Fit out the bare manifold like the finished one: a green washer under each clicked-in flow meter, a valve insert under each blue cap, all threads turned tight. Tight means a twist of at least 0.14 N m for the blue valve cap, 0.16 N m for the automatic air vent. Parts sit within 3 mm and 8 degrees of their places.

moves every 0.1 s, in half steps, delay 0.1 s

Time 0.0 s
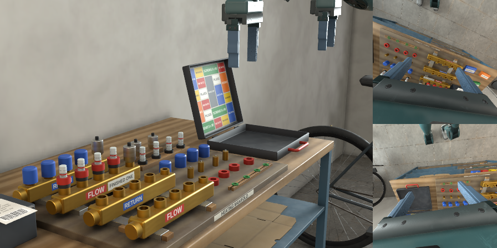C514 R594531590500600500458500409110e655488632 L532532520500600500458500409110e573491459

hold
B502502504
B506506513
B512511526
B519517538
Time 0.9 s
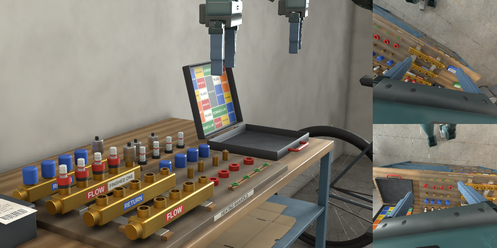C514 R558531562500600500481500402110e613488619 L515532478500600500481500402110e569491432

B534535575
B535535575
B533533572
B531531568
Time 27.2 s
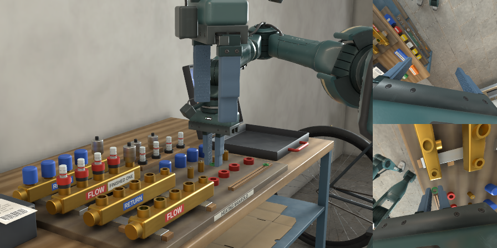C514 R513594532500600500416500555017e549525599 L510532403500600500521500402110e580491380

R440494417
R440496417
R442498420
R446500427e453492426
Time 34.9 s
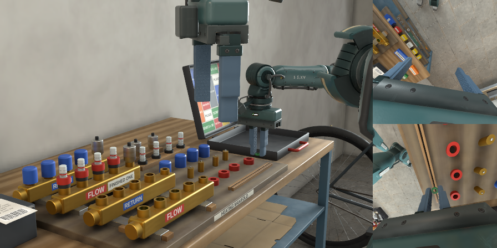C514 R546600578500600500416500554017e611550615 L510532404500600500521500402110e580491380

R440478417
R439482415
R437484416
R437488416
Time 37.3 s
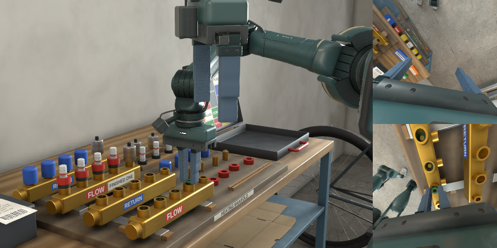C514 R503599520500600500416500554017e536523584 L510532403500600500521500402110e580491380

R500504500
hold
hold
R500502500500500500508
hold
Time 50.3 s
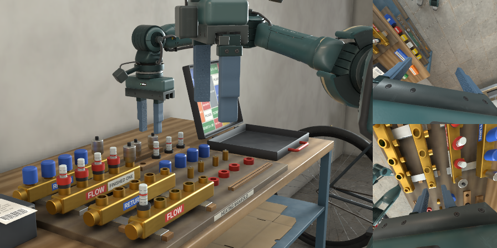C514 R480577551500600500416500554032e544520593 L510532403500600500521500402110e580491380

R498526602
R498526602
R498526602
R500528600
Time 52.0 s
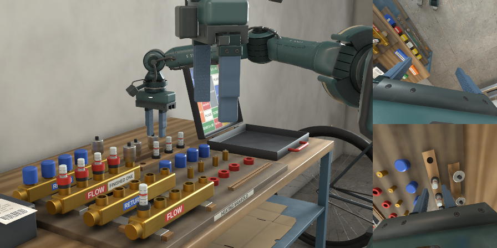C514 R479596610500600500416500554032e553529603 L510532403500600500521500402110e580491380

R500528500500500500492
R500538500
R500544500
R498548501
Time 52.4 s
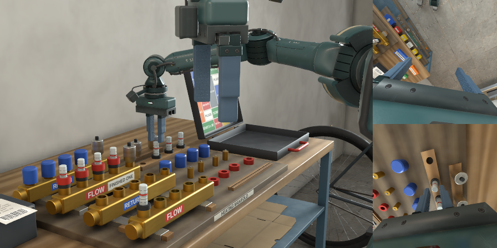C514 R479603610500600500416500554024e552532602 L510532404500600500521500402110e580491380

R498546501
R499528498
R499510498
hold
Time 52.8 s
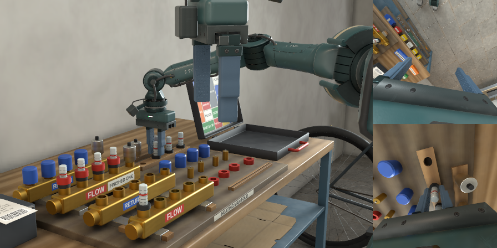C514 R479610610500600500416500554024e551534602 L510532404500600500521500402110e580491380

hold
R500500500500500500488
hold
hold
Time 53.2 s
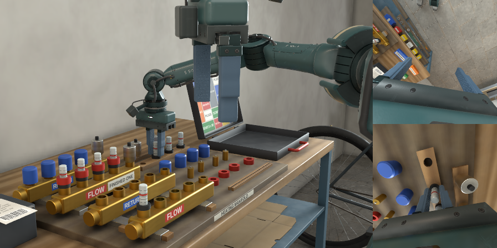C514 R479610610500600500416500554015e551534601 L510532404500600500521500402110e580491380

hold
hold
R500502500500500500496
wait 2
R500478500
R501456495
R504450476
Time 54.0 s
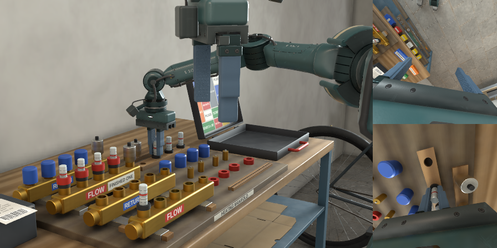C514 R479607610500600500416500554015e552533602 L510532404500600500521500402110e580491380

R504456453
R505464427
R507470407e502478499
R508474397e494480494
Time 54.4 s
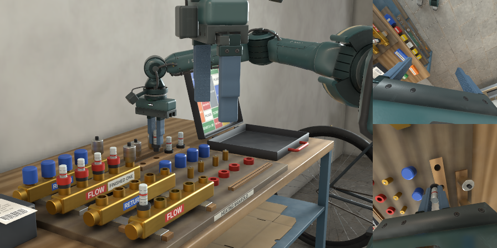C514 R480598597500600500416500554015e554529603 L510532404500600500521500402110e580491380

R507478395
R509484396
R508486394
R508486394
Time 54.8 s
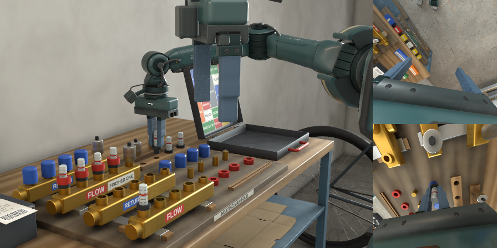C514 R482594574500600500416500554015e550526601 L510532404500600500521500402110e580491380

R507488395e467480469
R508490394
R507488393500500500500
R507490393
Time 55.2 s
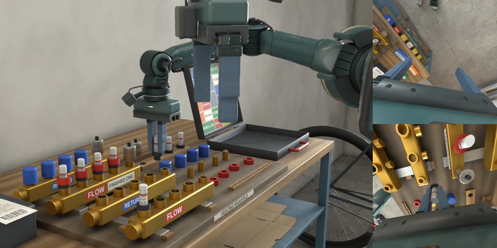C514 R484591548500600500416500554015e543522593 L510532404500600500521500402110e580491380

R508492394
R508494394
R508492394e460484438
R507494393e461484432
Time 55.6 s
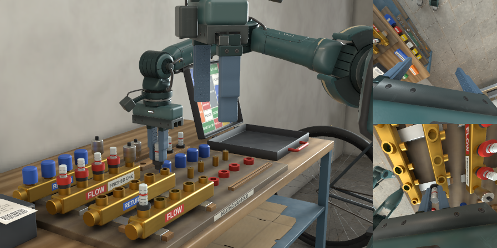C514 R486589527500600500416500554015e534520580 L510532404500600500521500402110e580491380

R508494394e464488428
R509496399e468492428
R507498407e475494431
R505500431
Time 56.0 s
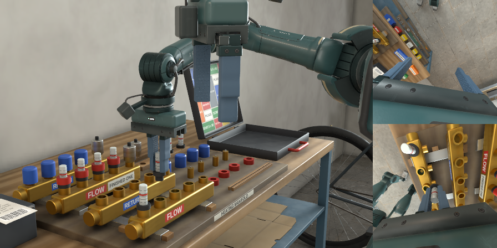C514 R488588505500600500416500554015e526517564 L510532403500600500521500402110e580491380

R503502458
R500504481
R501506495
R500504500
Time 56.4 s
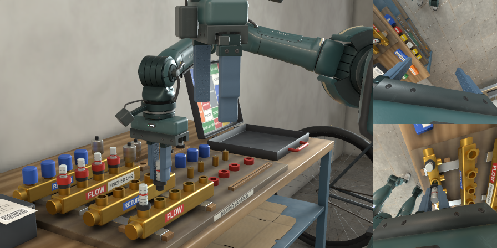C514 R488589496500600500416500554015e525518560 L510532404500600500521500402110e580491380

hold
R498502501
hold
hold
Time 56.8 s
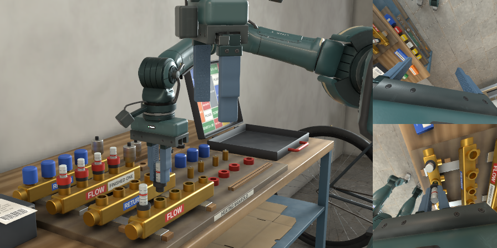C514 R488590496500600500416500554015e525518560 L510532404500600500521500402110e580491380

hold
R501510502
R501522502
R499532503
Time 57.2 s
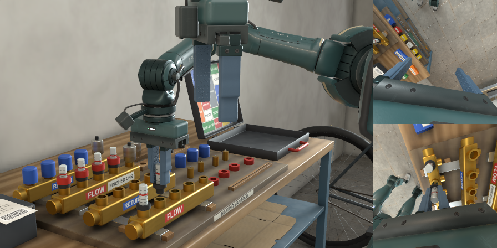C514 R488592497500600500416500554015e525519560 L510532403500600500521500402110e580491380

R498534501
R500528500
R500522500
R500520500
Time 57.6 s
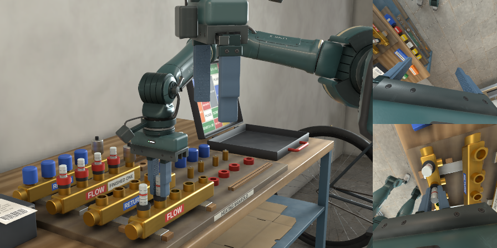C514 R488597497500600500416500554015e524522560 L511531404500600500521500402110e580491380

R500528500
R500534500
R501538502
R501540502
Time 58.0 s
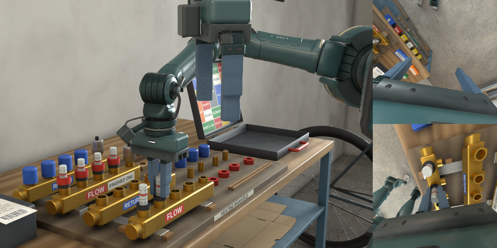C514 R488597497500600500416500554015e524522559 L511531404500600500521500402110e580491380

hold
hold
R500528500
R500520500
R500508500
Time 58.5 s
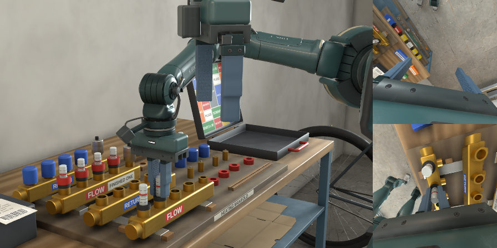C514 R488597497500600500416500554015e524522560 L511532404500600500521500402110e580491380

R500500500
R500496500
R500494500
hold
hold
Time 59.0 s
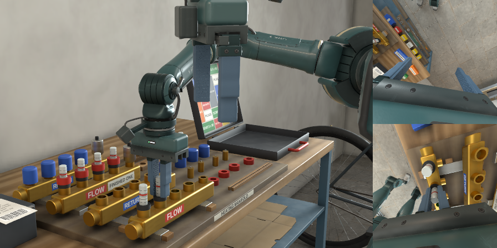C514 R488597497500600500416500554015e524522560 L510532403500600500521500402110e580491380

R500496500500500500510
R500500500500500500508
hold
hold
hold
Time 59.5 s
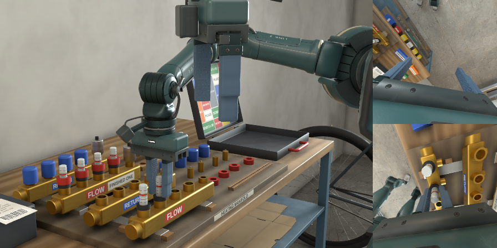C514 R488597497500600499416500554023e524522560 L510532404500600500521500402110e580491380

hold
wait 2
R500476500
R501448502500500500509
R500426512
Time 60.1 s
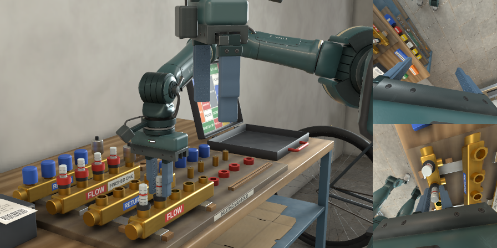C514 R488594497500600500416500554023e525520561 L510532403500600500521500402110e580491380

R500418528e518460526
R501424556e527460544
R501442579e532476560
R500464596
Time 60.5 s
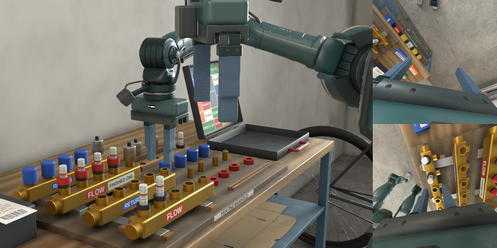C514 R488577506500600500416500554032e530512570 L510532403500600500521500402110e580491380

R498480602
R501492605
R501498605
R500506608
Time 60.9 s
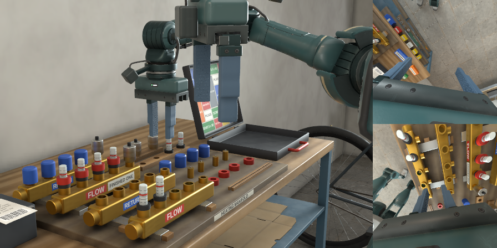C514 R488573531500600499416500554032e539515586 L510532403500600500521500402110e580491380

R499510606e543518556
R501512605e545516550
R501516605
R501520605
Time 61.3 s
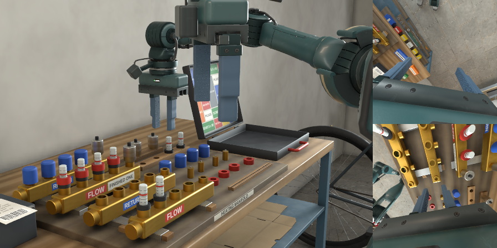C514 R488575551500600499416500554032e549520598 L510532403500600500521500402110e580491380

R501520605
R499522606
R499524603
R501526602
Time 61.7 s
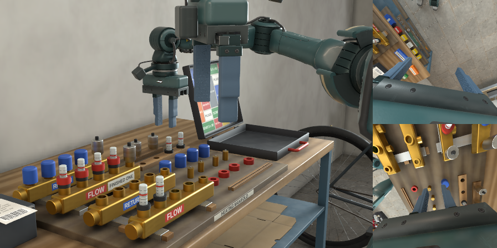C514 R488581577500600499416500554032e558526606 L510532403500600500521500402110e580491380

R501528602
R500528600e519510512
R498530602e514506508
R498530602
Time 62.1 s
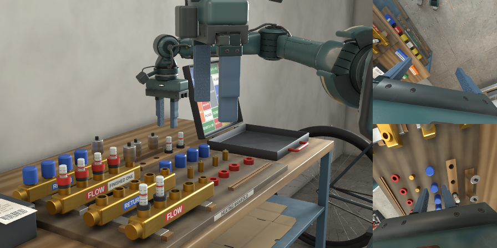C514 R488586597500600500416500554032e563529609 L510532404500600500521500402110e580491380

R500532600
R500530589
R500528573
R498520550
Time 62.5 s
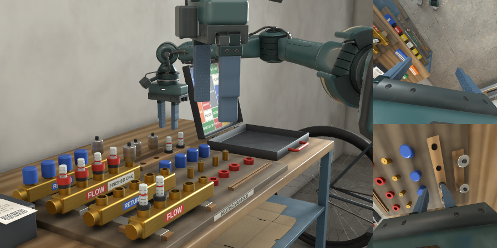C514 R488593618500600500416500554032e562531608 L510532404500600500521500402110e580491380

R499514526
R499510510
hold
R499502498
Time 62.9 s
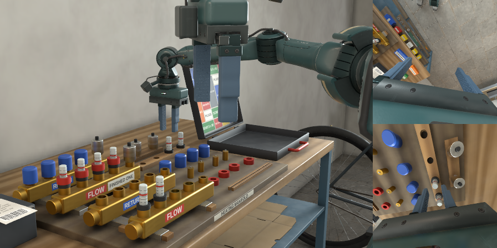C514 R488596623500600500416500554032e561531608 L510532403500600500521500402110e580491380

hold
R500502500
hold
hold
hold
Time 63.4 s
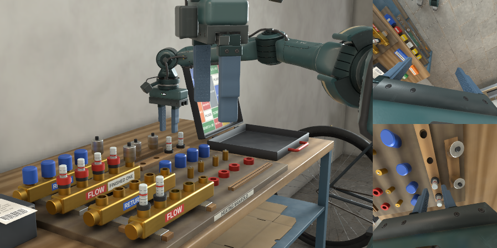C514 R488596623500600500416500554032e561531608 L510532404500600500521500402110e580491380

R500512500
R501524502500500500492
R501536502
R500544500
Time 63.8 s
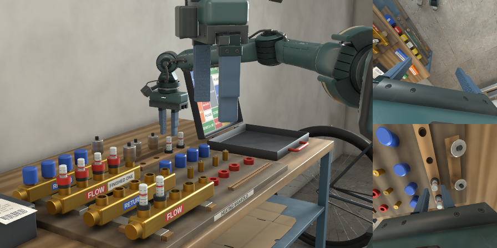C514 R488601624500600500416500554024e560532608 L510532404500600500521500402110e580491380

R500548500
R498546501
R498530501
R500512500
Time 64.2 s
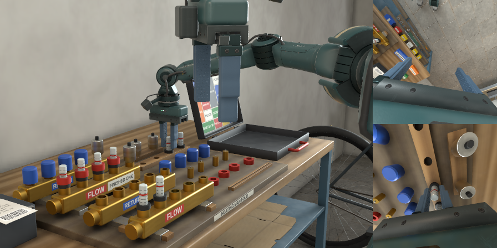C514 R488610624500600500416500554024e558534607 L510532404500600500521500402110e580491380

hold
hold
R500500500500500500488
hold
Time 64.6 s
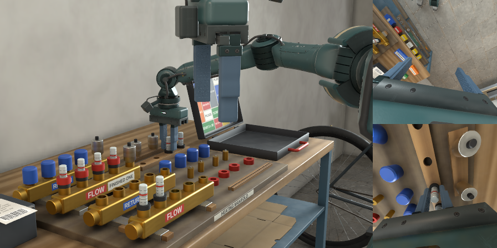C514 R488610624500600500416500554019e558535607 L510532404500600500521500402110e580491380

hold
hold
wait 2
R502476499
R501454495
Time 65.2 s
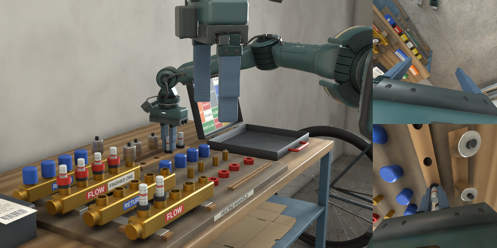C514 R488607623500600500416500554015e559534607 L510532404500600500521500402110e580491380

R502450476
R503458451
R504466425e516486507
R506470405
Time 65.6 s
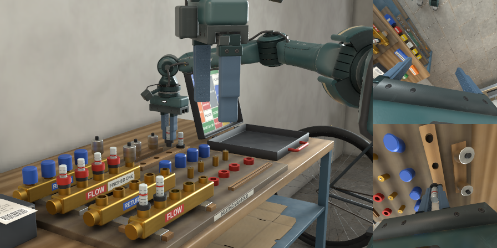C514 R489599613500600500416500554015e563532609 L510532404500600500521500402110e580491380

R508474397
R508480394
R506484394
R507484393
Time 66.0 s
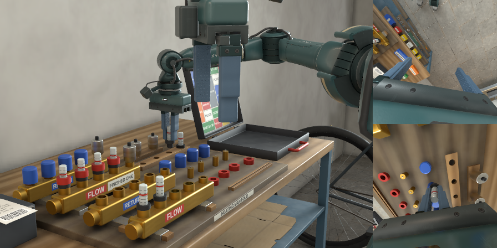C514 R491594587500600500416500554015e563530609 L510532404500600500521500402110e580491380

R507486393e477482486
R506488391
R505488392
R507490393
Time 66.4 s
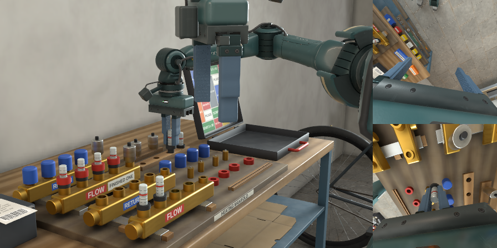C514 R492591567500600500416500554015e556526605 L510532403500600500521500402110e580491380

R507490393
R507490393500500500500e451478457
R507492393e449474451
R507494393e448478445
